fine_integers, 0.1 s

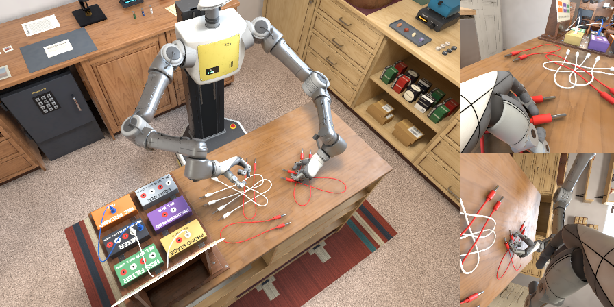R 729 -178 181, 66 50 -56, -61 79 0, 12, tips 17 31 122, 18 71 124, 7 47 80, -11 43 71. L 702 88 -2, -46 -48 -75, -72 69 0, 10, tips 17 -32 122, 18 -69 124, 7 -47 80, -11 -43 71. Base. Camera 1238 -532 1288, -49 26 -83, 45 89 2
72853,-17826,18066,-7052,20772,3731,1174,1651,3113,12191,1813,7098,12397,656,4716,7988,-1075,4333,7085,70154,8774,-184,9585,-22511,3631,1037,1661,-3163,12166,1821,-6916,12358,693,-4724,7992,-1090,-4344,7121,0,0,0

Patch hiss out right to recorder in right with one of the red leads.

72870,-17821,18077,-7051,20777,3731,1167,1709,3120,12197,1756,7154,12339,653,4729,8013,-1077,4395,7074,70145,8789,-433,9577,-22497,3621,497,1747,-3483,12181,1821,-6416,12358,617,-4710,8025,-1090,-4344,7119,-7,-17,1
